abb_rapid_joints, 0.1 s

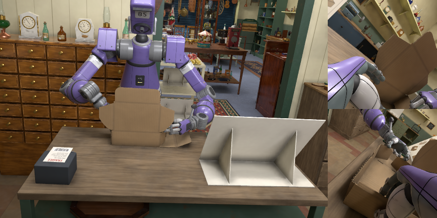R joints 58 36 -33 100 80 -82 -49, 458 -102 49, 0 6 -100, 5 100 6, 16, tips 14 30 124, 22 60 124, 5 61 123, -10 41 60. L joints 25 43 -20 95 139 -37 -19, 460 126 79, -4 -100 -8, -100 4 -8, 68, tips 19 -7 125, 24 -89 126, 8 -91 126, -10 -41 64. Torso joints 447. Base. Camera 1776 22 630, -94 7 -33, 5 100 7
T_ROB_R: MoveAbsJ [57.7,35.5,-33.1,100.2,79.7,-82.2,-49.3], vmax, fine, tool0;
T_ROB_R: g_MoveTo 16.1;
T_ROB_R: Set_thumb [14.2,29.7,123.9];
T_ROB_R: Set_index [22.3,60.4,124.0];
T_ROB_R: Set_middle [4.6,61.2,123.3];
T_ROB_R: Set_ring [-10.5,41.5,59.6];
T_ROB_L: MoveAbsJ [25.1,42.5,-19.6,95.4,139.3,-37.5,-18.6], vmax, fine, tool0;
T_ROB_L: g_MoveTo 68.4;
T_ROB_L: Set_thumb [19.3,-6.6,125.1];
T_ROB_L: Set_index [23.6,-89.3,125.7];
T_ROB_L: Set_middle [8.0,-90.8,125.8];
T_ROB_L: Set_ring [-10.0,-40.6,64.2];
Set_torso [446.6];
Set_base [0.0,0.0,0.0];

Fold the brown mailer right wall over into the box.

T_ROB_R: MoveAbsJ [54.5,36.0,-29.5,98.4,85.1,-79.6,-54.4], vmax, fine, tool0;
T_ROB_R: g_MoveTo 0.7;
T_ROB_R: Set_thumb [16.2,45.9,119.2];
T_ROB_R: Set_index [21.3,50.4,120.1];
T_ROB_R: Set_middle [4.8,52.4,118.8];
T_ROB_R: Set_ring [-10.5,41.3,60.4];
T_ROB_L: MoveAbsJ [25.1,42.5,-19.9,95.2,139.1,-37.3,-18.5], vmax, fine, tool0;
T_ROB_L: g_MoveTo 69.5;
T_ROB_L: Set_thumb [15.3,-4.8,124.8];
T_ROB_L: Set_index [23.6,-89.2,125.7];
T_ROB_L: Set_middle [5.9,-89.3,125.3];
T_ROB_L: Set_ring [-10.0,-40.6,64.1];
Set_base [0.0,0.1,0.0];
